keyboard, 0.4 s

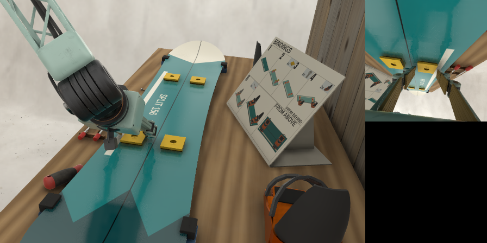R -103 452 812, 13 64 75, -99 0 17, 76. Base. Camera 483, 3 46 89, 100 -7 0

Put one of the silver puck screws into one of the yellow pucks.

> a2 r27 s5 x30
